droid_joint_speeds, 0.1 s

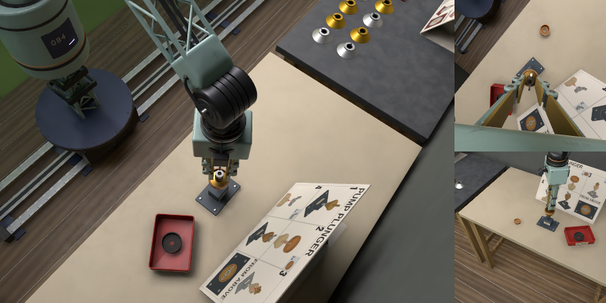R joints 6 49 76 0 56 47, 956 -102 1023, 0 0 -100, 81 59 0, 31. Torso joints 163. Camera 1167 -403 1896, -24 37 -90, 78 62 5

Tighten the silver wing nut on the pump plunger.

[0.02, -0.06, -0.01, 0.00, 0.08, -0.02, 0.83, 0.000]
